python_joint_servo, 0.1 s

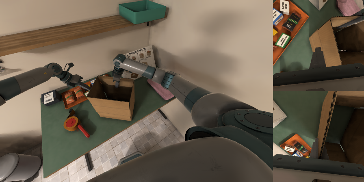R joints 56 21 -59 82 58 -87 -11, 693 -82 1010, 11 19 -97, -87 50 0, 3. L joints 79 32 -96 74 -70 58 -1, 700 118 1049, -2 -49 -87, -55 -72 42, 0. Torso joints 927. Base. Head -22 52. Camera 126 -27 1645, 57 -23 -79, -37 -93 0
right.servo_j([0.972, 0.366, -1.031, 1.425, 1.008, -1.519, -0.196])
right.gripper.move(0.003)
left.servo_j([1.370, 0.566, -1.673, 1.291, -1.227, 1.021, -0.019])
left.gripper.move(0.000)
torso.move(0.927)
base.move(0.000, 0.000, 0.000)
head.move(-0.383, 0.906)

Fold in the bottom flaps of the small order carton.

right.servo_j([0.973, 0.358, -1.041, 1.411, 1.003, -1.525, -0.198])
right.gripper.move(0.000)
left.servo_j([1.411, 0.440, -1.638, 1.089, -1.181, 1.111, -0.073])
